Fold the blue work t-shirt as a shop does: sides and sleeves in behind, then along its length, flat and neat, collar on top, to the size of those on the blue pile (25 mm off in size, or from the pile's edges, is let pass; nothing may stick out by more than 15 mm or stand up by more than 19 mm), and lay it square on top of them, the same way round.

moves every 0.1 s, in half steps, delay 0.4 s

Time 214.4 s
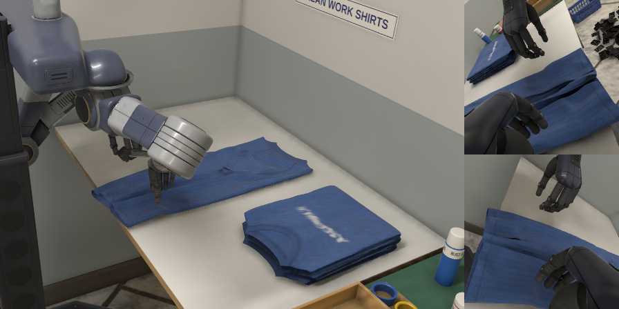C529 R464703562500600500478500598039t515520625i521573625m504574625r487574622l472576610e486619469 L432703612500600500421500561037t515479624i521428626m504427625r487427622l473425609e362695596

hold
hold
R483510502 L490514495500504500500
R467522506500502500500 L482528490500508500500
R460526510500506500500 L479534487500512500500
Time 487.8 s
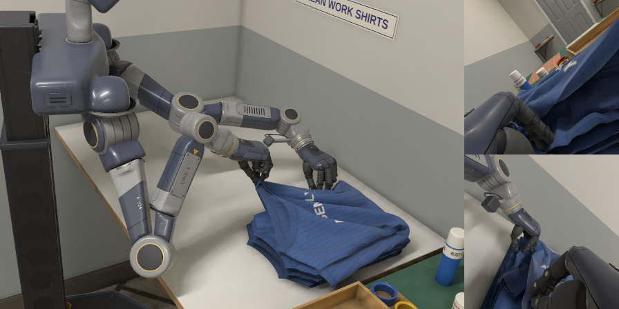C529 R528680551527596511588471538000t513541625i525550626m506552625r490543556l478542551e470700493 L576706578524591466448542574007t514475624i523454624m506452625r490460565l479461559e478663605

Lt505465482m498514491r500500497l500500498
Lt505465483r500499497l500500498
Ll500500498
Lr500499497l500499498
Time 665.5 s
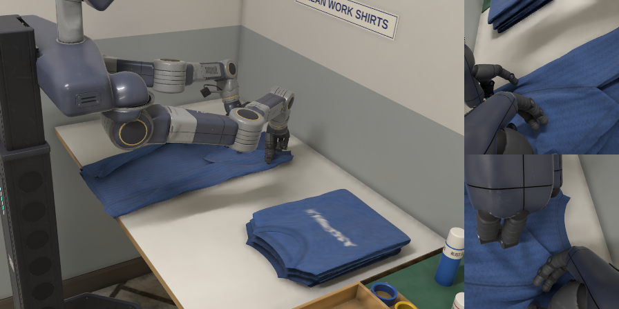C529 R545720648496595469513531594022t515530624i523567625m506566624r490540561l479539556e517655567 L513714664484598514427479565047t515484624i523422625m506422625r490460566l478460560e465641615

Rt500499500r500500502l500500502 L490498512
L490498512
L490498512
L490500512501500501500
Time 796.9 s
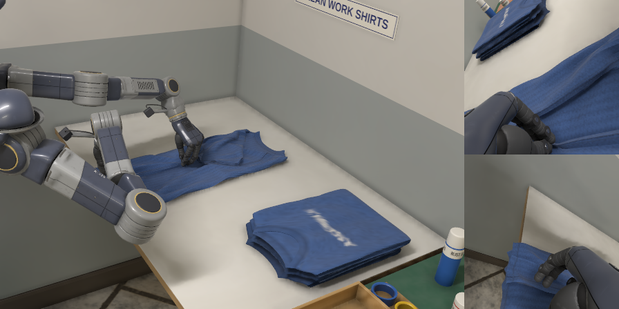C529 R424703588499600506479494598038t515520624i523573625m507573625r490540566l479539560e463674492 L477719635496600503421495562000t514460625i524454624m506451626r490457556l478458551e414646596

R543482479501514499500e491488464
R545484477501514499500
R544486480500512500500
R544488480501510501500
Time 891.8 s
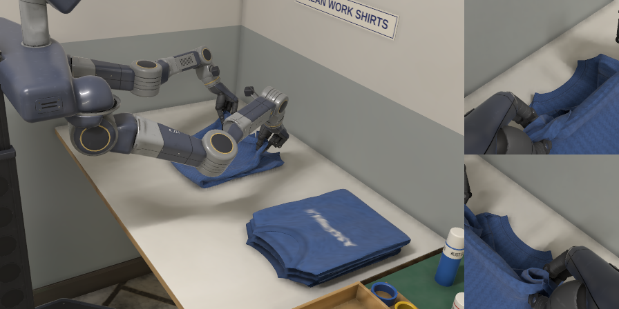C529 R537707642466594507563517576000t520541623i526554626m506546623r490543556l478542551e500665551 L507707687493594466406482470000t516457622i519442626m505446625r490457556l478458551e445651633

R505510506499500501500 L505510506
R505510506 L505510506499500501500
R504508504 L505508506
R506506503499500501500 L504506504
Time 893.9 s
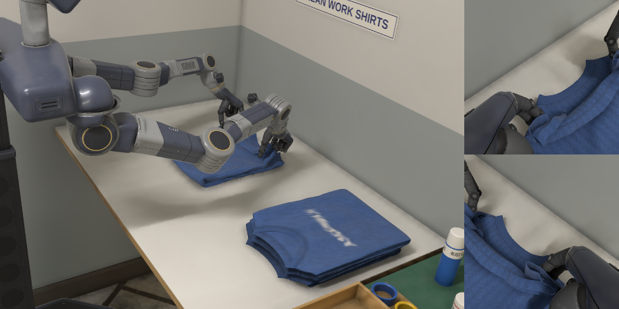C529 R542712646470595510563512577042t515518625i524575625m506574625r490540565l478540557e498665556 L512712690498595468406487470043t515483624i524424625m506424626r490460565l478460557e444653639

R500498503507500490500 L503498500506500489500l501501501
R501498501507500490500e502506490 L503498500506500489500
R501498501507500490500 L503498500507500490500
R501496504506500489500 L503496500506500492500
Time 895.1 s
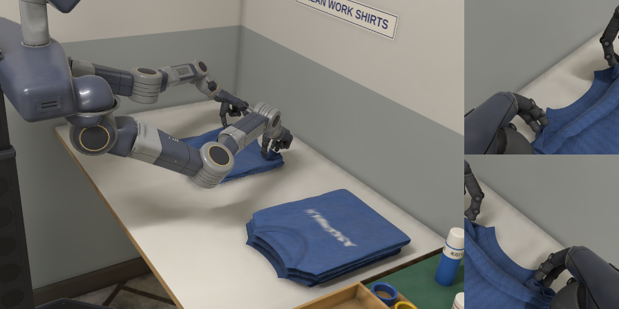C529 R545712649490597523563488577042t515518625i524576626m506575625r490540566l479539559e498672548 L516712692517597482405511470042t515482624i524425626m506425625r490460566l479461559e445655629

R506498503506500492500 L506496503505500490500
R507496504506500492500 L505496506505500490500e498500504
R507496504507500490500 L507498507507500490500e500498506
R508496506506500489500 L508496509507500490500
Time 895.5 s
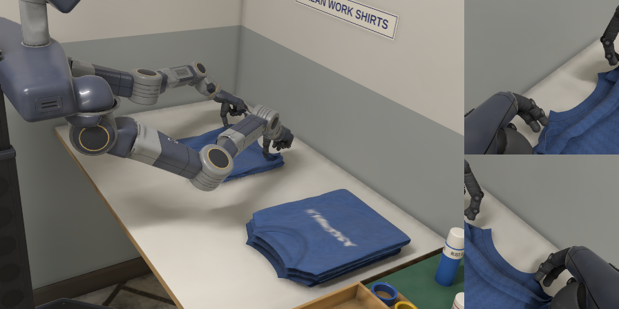C529 R546712650495596527562482576042t515518625i524576626m506575625r490540566l479539559e498673547 L518712693522596485406517470042t515482624i524425626m506425625r490460566l479461559e445655628

R511498506506502489500 L511496509507500490500
R511498506507500490500 L510496510507500490500
R508494506506500492500 L507496507505500490500
R506482503 L503486503503500494500
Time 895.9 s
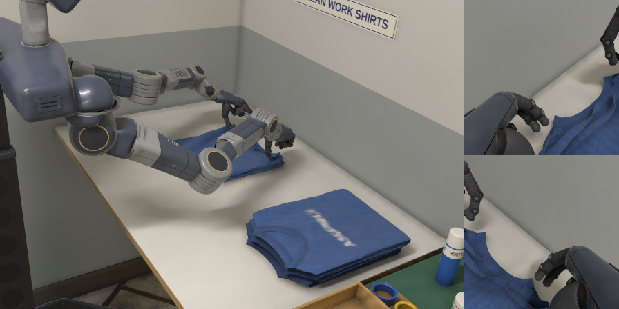C529 R549712652501595531561474575042t515518625i524576626m506575625r490540566l479539559e497675546 L520712695529595490408525471042t515482624i524425626m506425625r490460566l479461559e445655628

R500472500 L499474501
R496464496501500499500e510482496 L496464498
R495462494 L494462497
R493468496497500500500 L494466497501498501500
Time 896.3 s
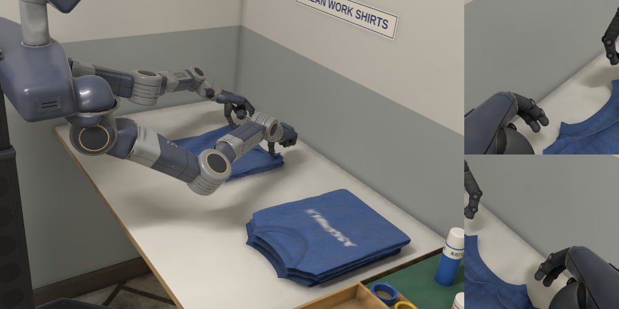C529 R552711653507593535559468574042t515518625i524576626m506575625r490540566l479539559e496676546 L522711697535593493410533472042t515482624i524425626m506425625r490460566l479461559e445656629

R493474496493502501500 L490474498503498506500
R492478494490504501500 L487478498503498509500
R490478490490504501500 L486480497501496510500
R488480487490502501500 L483480494503496509500
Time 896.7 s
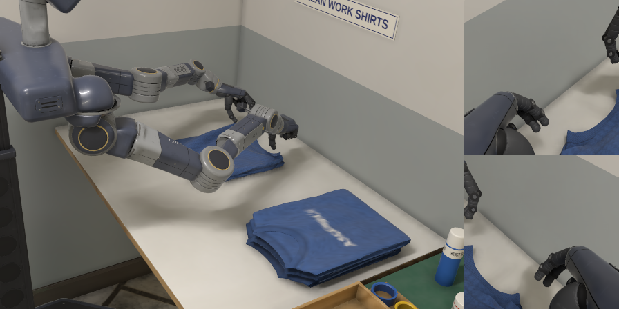C529 R551704653508593536559467574042t515518625i524576626m506575625r490540566l479539559e498673545 L522704697536593494410533472042t515482624i524425626m506425625r490460566l479461559e446653627

R485480484492502500500 L480478494503498509500e502482487
R485482481492502500500 L478480494503498509500
R484482480491502503500 L475484494503498509500
R481484480491504503500 L472486493503498509500
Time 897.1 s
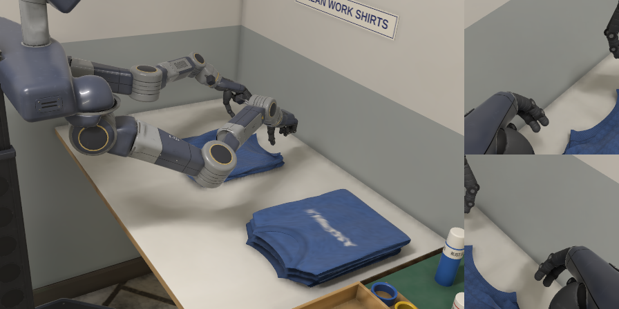C529 R550699651508595529561472574042t515518625i524576626m506575625r490540566l479539559e500669545 L519699696530595497408527471042t515482624i524425626m506425625r490460566l479461559e446651625

R479486478492504500500 L471486492501498507500
R480488475492502500500 L468486492501496507500
R480488475493502501500 L468488492503498509500
R480490475493502501500e505488487 L468490492503498509500
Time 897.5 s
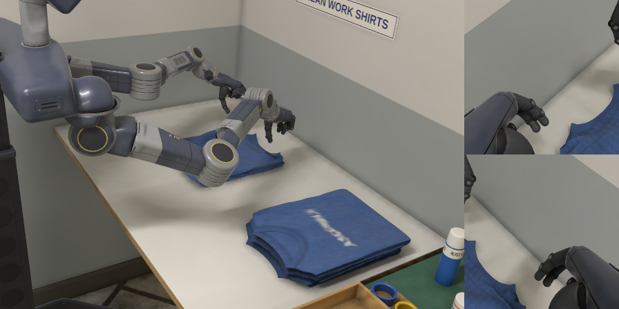C529 R547696646508597523563478575042t515518625i524576626m506575625r490540566l479539559e501667543 L515696695524597499407522470042t515482624i524425626m506425625r490460566l479461559e447648620

R480492475493502501500 L468492492501498507500
R478492474493502501500 L468494492503498506500
R478494477493502501500 L468496492503498506500
R481494477493502501500 L469496493501498507500
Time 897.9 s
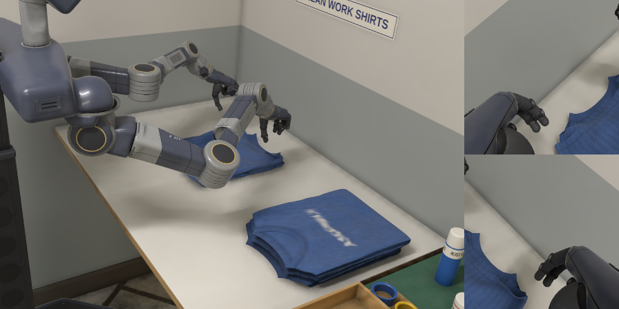C529 R543693641508598517564482574042t515518625i524576626m506575625r490540566l479539559e502666539 L508693693518598501407517468042t515482624i524425626m506425625r490460566l479461559e447647616

R481496477493502501500 L472496493e499494490
R481498480 L475498494501498504500e499496490
R484498483496500501500 L476498495501498504500e499500493
R490498490 L483498497e500498497
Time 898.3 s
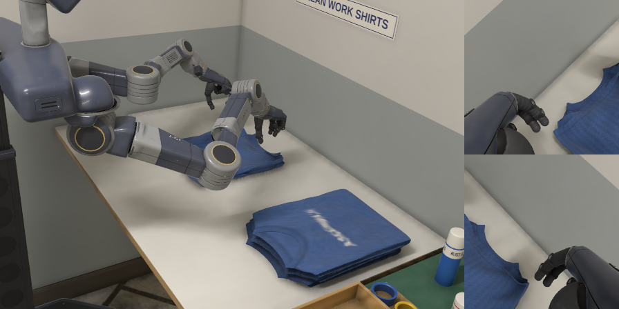C529 R539692635508599512566486574042t515518625i524576626m506575625r490540566l479539559e502665535 L501692692513599503407514466042t515482624i524425626m506425625r490460566l479461559e447647611

Le500500500
hold
hold
hold
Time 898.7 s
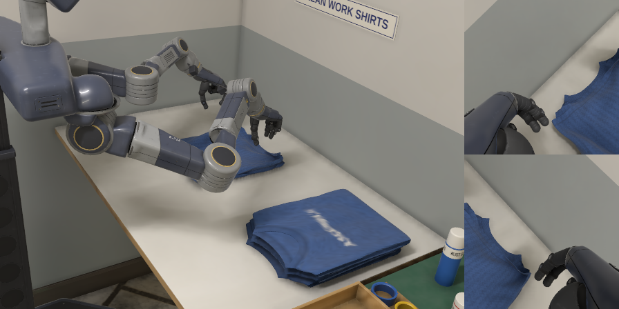C529 R536692631507599508566489574042t515518625i524576626m506575625r490540566l479539559e502664532 L496692690510599504407511466042t515482624i524425626m506425625r490460566l479461559e446646609

hold
B503500500
B513500500
B526500500
B535501500
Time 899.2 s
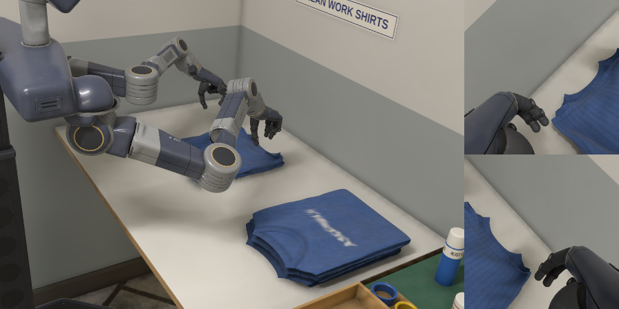C529 R536692631507599508566490574042t515518625i524576626m506575625r490540566l479539559e502664532 L496692690510599504407511466042t515482624i524425626m506425625r490460566l479461559e446646608

R504506504 B536501500
B529501500
B517500500
hold
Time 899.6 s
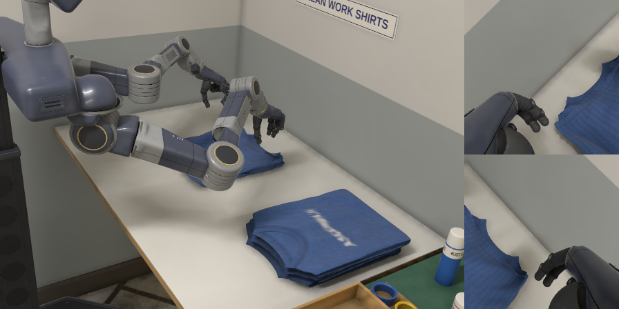C529 R540691633507599508566489574042t515518625i524576626m506575625r490540566l479539559e507664535 L500691693511599504407511466042t515482624i524425626m506425625r490460566l479461559e451646612

hold
hold
hold
hold
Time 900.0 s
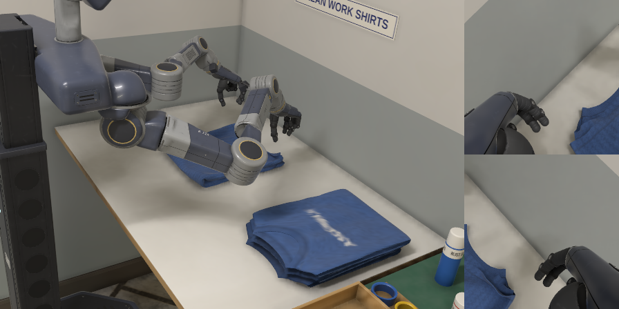C529 R552693642506600508566490574042t515518625i524576626m506575625r490540566l479539559e517664542 L512693702509599503407510466042t515482624i524425626m506425625r490460566l479461559e461646619

hold
hold
hold
hold
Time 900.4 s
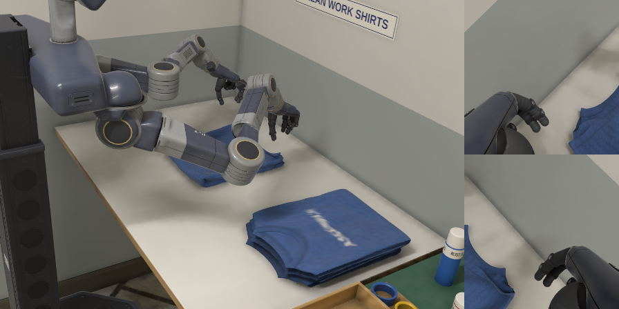C529 R550692641507599508566489574042t515518625i524576626m506575625r490540566l479539559e517664542 L510692700510599504407511466042t515482624i524425626m506425625r490460566l479461559e461646618

hold
R500502506499500501500t500492500i500508500m500508500 L504504499499500501500t500508500i500492500m500491500
R501506510497502503500t500487500i500513500m500514500 L509506497498500504500t500514500i500486500m500485500
R501508513497502503500m500512500 L511506498498500504500
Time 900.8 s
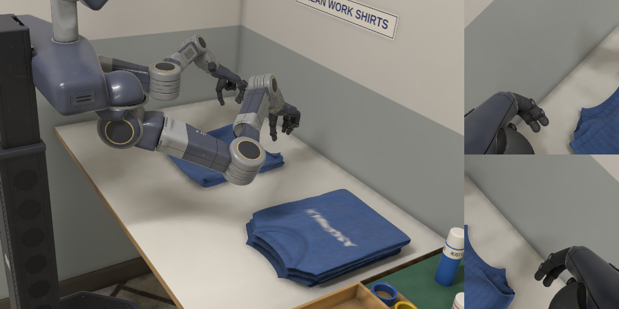C529 R550692641507599508566490574042t515518625i524576626m506575625r490540566l479539559e517664542 L510692700510599504407511466042t515482624i524425626m506425625r490460566l479461559e461646619

R501508516497502503500 L514508498498500504500
R504508516496502504500t500497500 L514510498498500504500
R504510516496502504500 L514510495500500506500
R504512516496502504500 L516510496498500507500
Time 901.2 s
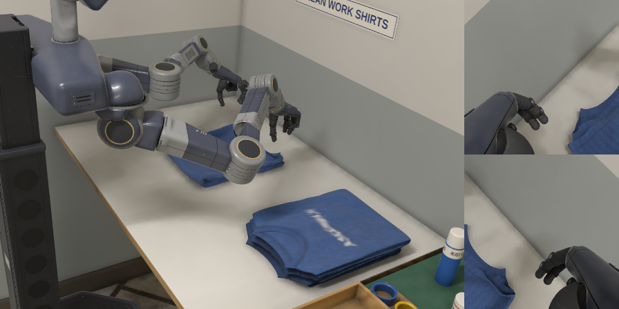C529 R551693642506600507567491574055t515512625i524582626m506582625r490540566l479539559e517664544 L512693700508600503407509466055t515488624i524418626m506417626r490460566l479461559e461646619

R502514517494502505500 L517512495497500506500
R502514517494502505500 L516514496497500506500
R501514516493502504500 L514516495498500507500
R502516514493502504500 L514516495498500507500
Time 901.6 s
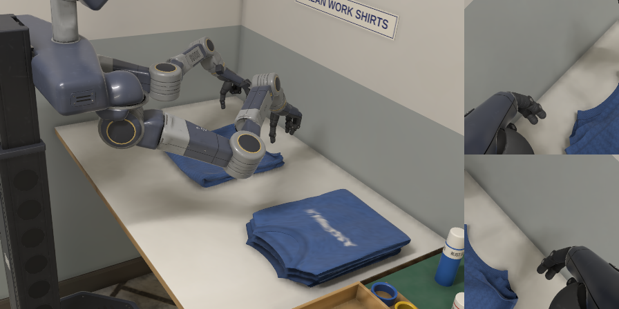C529 R552695645503600504568495573068t515505625i524588626m506588625r490540566l479539559e517663549 L515695699505600502406505466070t515496624i524411626m506410625r490460566l479461559e461647620

R502518514494502505500 L514518495497500508500
R502518514494502505500 L513518493497500508500
R500518514494504505500 L513518493497500508500
R497518511494504505500 L509520495497500506500
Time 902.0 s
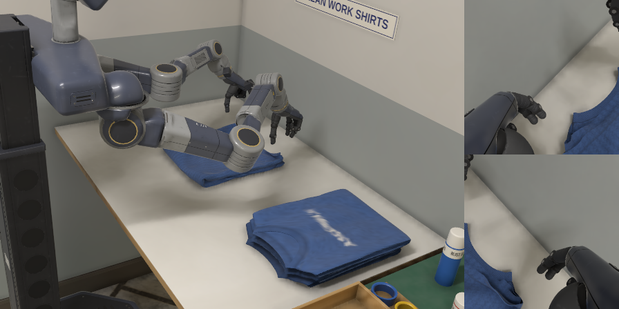C529 R553699649499600499569502572068t515505625i524588626m506588625r490540566l479539559e517662555 L519698699499600500406499466070t515496624i524411626m506410625r490460566l479461559e461649623

R497520508494502505500 L507520496497500506500
R496520507496502504500 L507520493498500507500e501504518
R494520505 L504520493497500506500e498504513
R494522505 L504520493e498508510
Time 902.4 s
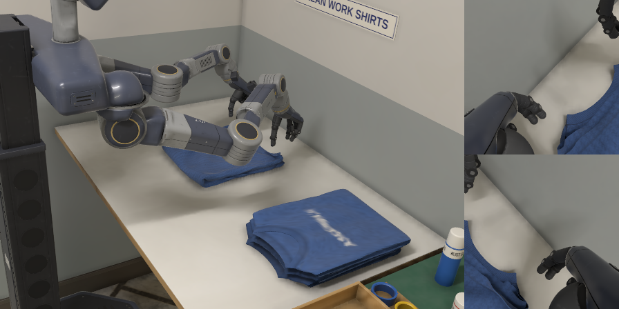C529 R553703652494600494570508571068t515505625i524588626m506588625r490540566l479539559e515661561 L522703697493600498406492466070t515496624i524411626m506410625r490460566l479461559e461651626

R493522504500500500500 L502520493500500500500e498512504
R493520504 L502522493e497510500
R494520503 L500524494e498512504
R494522503 L499522496
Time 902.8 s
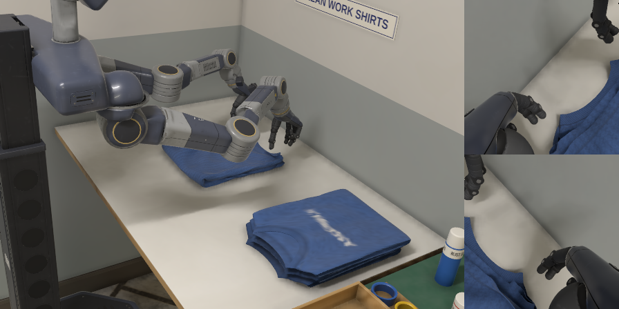C529 R553708654491599491571513569068t515505625i524588626m506588625r490540566l479539559e514662565 L524708696488599495407487466070t515496624i524411626m506410625r490460566l479461559e461652629

R496522501 L497520497
R497518500 L497518497
R499516499 L497518497
R497514497 L497516497
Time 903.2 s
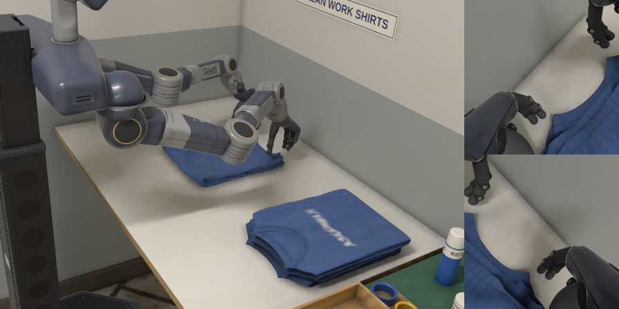C529 R552713655490599491571513569068t515505625i524588626m506588625r490540566l479539559e513664566 L525713695488599495407487466070t515496624i524411626m506410625r490460566l479461559e461654628

R496514498e500498506 L496514498
R496512498 L497514500
R497508500 L497512500
R499506499
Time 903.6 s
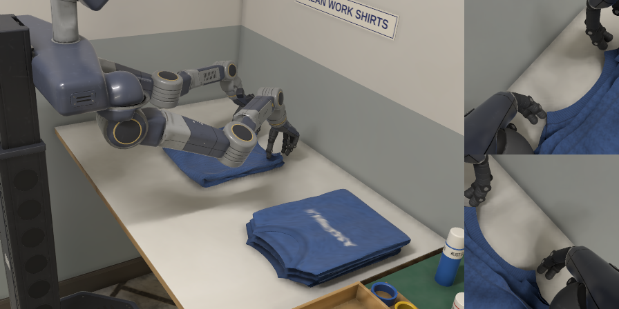C529 R552717655490599491571513569068t515505625i524588626m506588625r490540566l479539559e512666567 L525717694488599495407487466070t515496624i524411626m506410625r490460566l479461559e460656628

hold
hold
hold
hold
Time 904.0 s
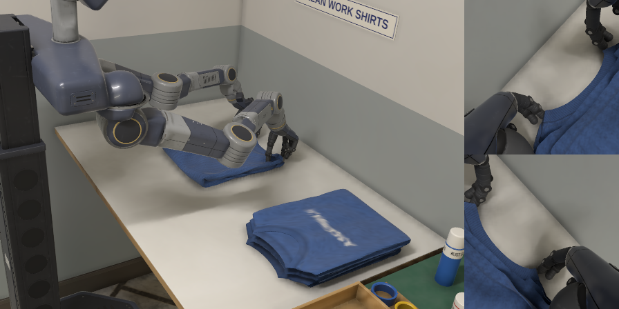C529 R551720655490599491571513569068t515505625i524588626m506588625r490540566l479539559e512666566 L525720694488599495407487466070t515496624i524411626m506410625r490460566l479461559e460658629

hold
R496500498499500501500i499499500m500499501 L496502498t500498500i500501500m500502500
R494500497t500509500i500490500m500490500 L494502497500500503500t500489500i500509500m500510500
R493500496497500503500t500511500i500488500m500488500 L492502497t500487500i500511500m500512500
R492502494t500510500i500489500m500489500 L492502497498500504500i500511500m500511500
R493500496497500503500t500508500i500495500 L492500497t501492500i499503500m500503500r500500499
R495500494t500502500i500497500 L492500497498500504500t502477496i499510499m500510498r500500497l500499498
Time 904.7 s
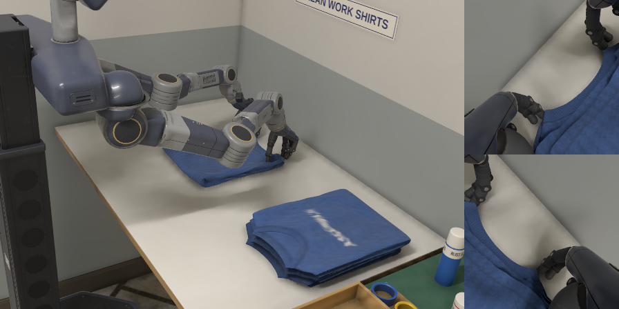C529 R551720655490599491571513569068t515505625i524588626m506588625r490540566l479539559e512666566 L525720694488599495407487466069t515495624i524411626m506411625r490460566l479461559e460658629

R493500496497500503500t500503500 L492500497t503464490i498518497m499517495l500500497
R493500496497500503500t501506499i500496499m500496499r500500499 L490500498498500504500t503467489i498519496m499518495r500500497l501500497
R493500496497500503500t502519496i499489498m500489497r500500497l500500498 L493500498498500504500t501483494i499513497m500511497r500500497l501499498
R493500496497500503500t502525494i499486497m500486496 L493500498498500504500t499499501i500505500m500504501r500500497l501499498
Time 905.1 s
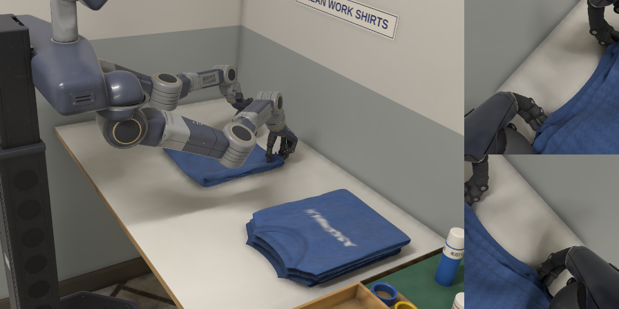C529 R550720654488599489571516569045t515516625i524576626m506576625r490540566l479539559e512666566 L523720694486599495407485466047t515483624i524421626m506422625r490460566l479461559e460658628

R496498498497500503500t501515497i499491499m500491498r500500497l501500497 Lt499505503i501502501m501500502r500500497l500500498
R499498499t500503500m500496500r500500497 Lt499506503r500500497l500500498
Rt499495502i500499501m500499502r500500497l501501498 Lm500501501l500500498
Rt499495502r500500497l500500498 Lt499504502i500501500m500501501r499499498l500499498
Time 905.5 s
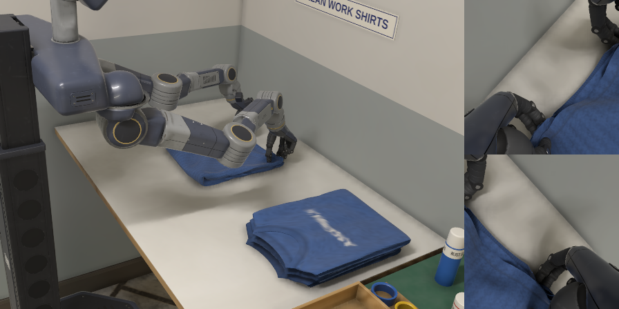C529 R549721653486598487570519569027t516527623i523569624m506569624r490540565l479539558e512666566 L522721693483598494408482466006t517458619i522435623m506437622r490460562l479460556e460658628

Rt499495502r500500497l500500498 Lt499504502m500500501l500499499
Rt500498501i500498500m500499500r500501498l500501498 Lr499498500
Rm500498500 Lr500499501l500500501
Rr499502500 Lm500501500r500499502l500501502
Rt500499500m500499500l500500501 Lr500500502
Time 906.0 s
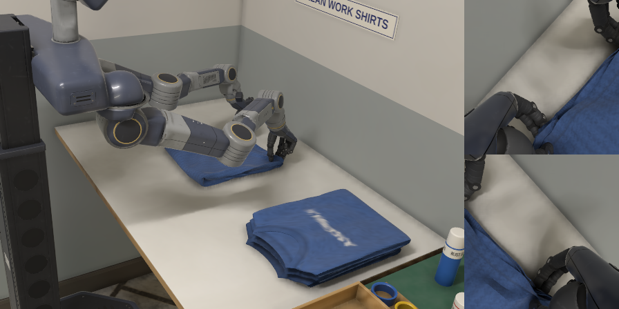C529 R549721652485598486570520568015t516533622i523563624m506563624r490540561l479540555e512666567 L522721693482598493408481466012t516464622i523436625m506437624r490460559l479460553e460658629

Rr500500501 Ll501501502
R499500501499500501500t500506499i500496500m500497500r500500502l500499502 L500498500499500501500t500495499i500504500m500503499r500501502
R504500507493500507500t502519494i499490498m500491497r500500501 L508498500495500510500t502482494i499510498m499509497r500500501
R507498510488500511500t503531486i498484494m499485493r500501499l500500499 L511500503494500517500t504470486i498516494m499515493r500499498l500499499
R503500506488500511500t504531485i498484493m499485492r500501497 L503502503494500517500t504468483i498517493m499516492r500500497l500499498
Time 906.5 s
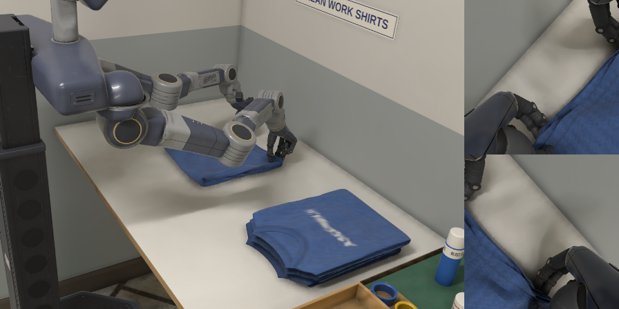C529 R549721652485598486570520568016t515531623i523562624m506561624r490542559l479541554e512666567 L522721693482598493408481466014t516466623i523436625m506438625r490459560l478460554e460658629

R496500498490500510500i498485494m499486493l501501498 L494500500495500513500t504470484i498516494r500500497
R493498496491500508500r500501497l501501498 L493498496497500511500r500499497l500499498
R492498494494500505500t503529485i497484494m499485493l500501498 L493498496497500508500t504470484r500499498l500499498
R493498496t503530485i496483493m499485493 Lt504469483i497516494m500515493r500499498l500499498
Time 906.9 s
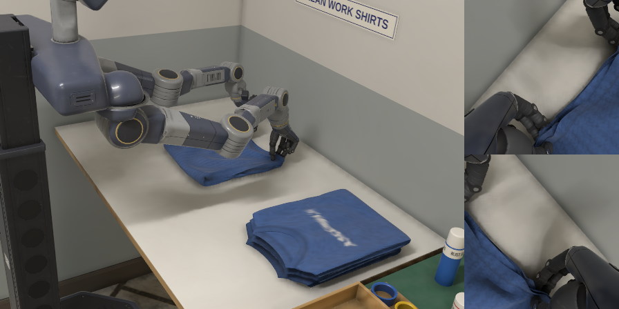C529 R550721654480596480569528567003t516538622i523556624m506556623r490542560l478540554e510663573 L523721693473596490410472467004t516461622i523441624m506442623r490458560l479460555e460657635

R495498494t503531484m498484492 L496500498t504468483r500499498
R496498496500500500500t503532484i497482493 Li497516494
Ri499482492 Lt503467483i496517494m496515493
Rm497484492 Li496517493
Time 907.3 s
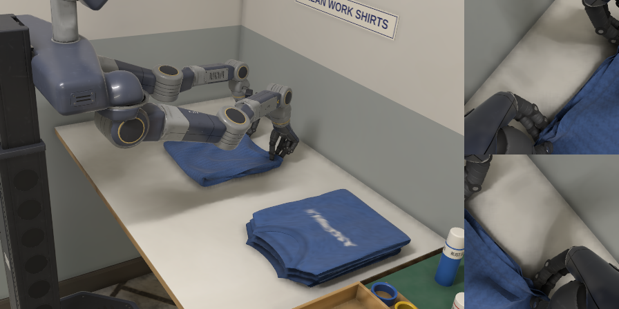C529 R549720653475593475567536565002t517538622i524556624m508555623r490543557l478542552e508660579 L522720693466593487412464468003t516461622i524442624m506443623r490458557l478459552e460656640

Rt502534483i492483493m497482491 Lt503466482m496516492
Ri491485493 Li498518492
R497498497t502535482i491484493m497481490 L497498500t504465482
R497492497501500499500t502536482i492482492m497481490 L496492498501500499500
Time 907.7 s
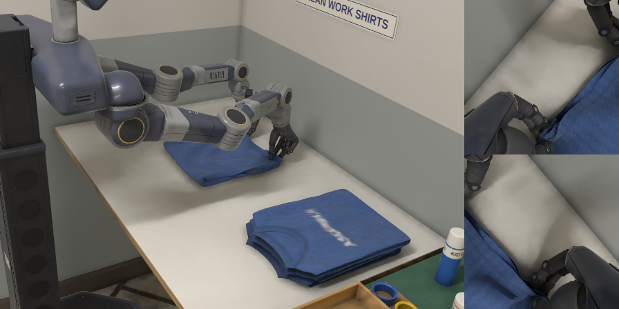C529 R549720653474593475567536565002t518538623i529553624m507556624r490543556l478542551e508661579 L522720693466593487412464468003t517462623i523442625m507444624r490457556l478458551e460656640

R496484496503500497500 L494486497503500497500t503464481
R493480496503500497500t503536481i493481491 L495480494502500496500m495516492
R493478496503500497500t503537481i491482492m499480489 L493476496502500496500
R493476496503500497500t503538480 L493474496502500496500
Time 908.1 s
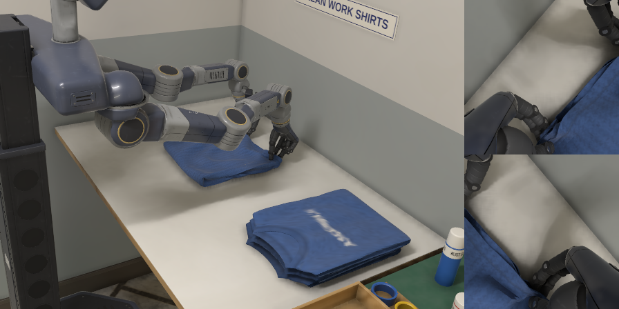C529 R549720653475593475567536565002t517538623i526555625m507554625r490543556l478542551e508661579 L522720693467593487412464468003t517462623i524443624m510445624r490457556l478458551e460656640

R492474494504500496500i493480491 L492474497503500494500i496518492e505486485
R490474493504500496500 L490474495503500494500
R489474491504500496500m499480488 L487474493502500493500
R486474491504500496500 L486476491502500493500
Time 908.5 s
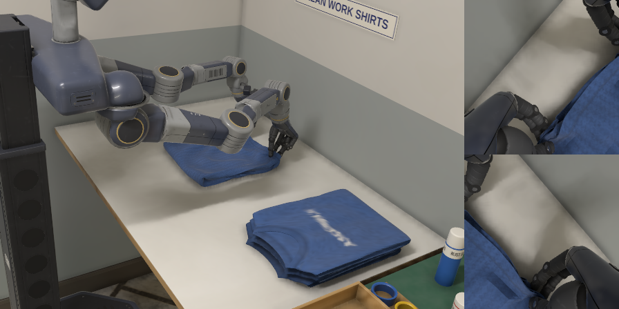C529 R548716652476594477568533566002t517537624i525554626m505553625r490543556l478542551e510661575 L521716692469594489411467468003t518462624i524443625m510445624r490457556l478458551e460655636

R486476491503500494500i494479490 L485476492502500496500
R485478490503500494500e509494478 L483476491502500496500
R483480491504500496500 L483478491503500494500
R485480490504500496500 L485480490503500494500
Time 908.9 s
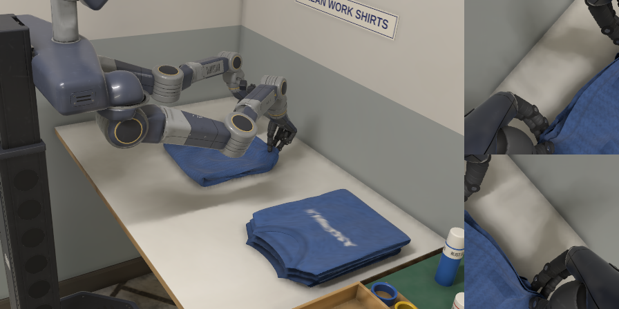C529 R547710651480596481569528567002t517537624i525554626m506553625r490543556l478542551e512661570 L520711691474596490410472467003t518462624i524443625m510445624r490457556l478458551e461652630

R485482490503500497500 L486482491502500496500
R486486491501500499500 L487486493500500497500
R489490494501500499500 L489490494500500497500
L492494497
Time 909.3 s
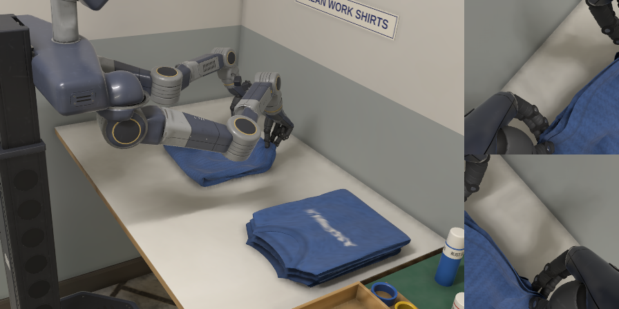C529 R544706649483597484570523568002t516537624i524554626m506553625r490543556l478542551e515660565 L517706690478597492409476467003t517462624i524443625m509445624r490457556l478458551e461651624

hold
R497498500 Lm496516491
hold
Lm497517491
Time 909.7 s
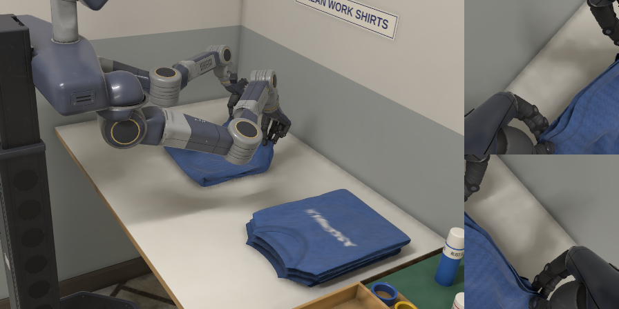C529 R542704648485598485570521568002t516537624i524554626m506553625r490543556l478542551e515661561 L515703688480598493408479466003t517462624i524442625m509445624r490457556l478458551e461650620

hold
R499498501
hold
hold
